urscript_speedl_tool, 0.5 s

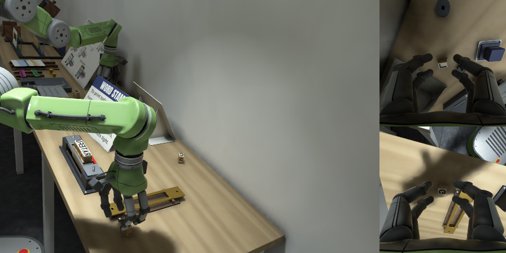R -64 535 586, 0 100 0, -75 0 66, 39, tips 18 -28 147, 18 28 147, -18 28 146, -18 -28 147. L -300 538 1460, 0 100 0, -35 0 -94, 40, tips 18 28 146, 18 -28 147, -18 -28 147, -18 28 147. Base. Camera 600, 8 43 90, 98 -18 0

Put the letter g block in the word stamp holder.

speedl(in_tool([0.005, -0.004, 0.063, -0.02, 0.00, 0.03]), a=5) # right
rq_move(189) # right
set_thumb([0.000, 0.006, -0.001]) # right
set_index([0.000, -0.008, -0.001]) # right
set_middle([0.000, -0.006, -0.001]) # right
set_ring([0.000, 0.008, -0.001]) # right
speedl(in_tool([0.000, 0.000, 0.000, 0.00, 0.00, 0.00]), a=5) # left
rq_move(175) # left
set_thumb([0.000, 0.000, 0.000]) # left
set_index([0.000, 0.000, 0.000]) # left
set_middle([0.000, 0.000, 0.000]) # left
set_ring([0.000, 0.000, 0.000]) # left
set_base([0.000, 0.000, 0.000])
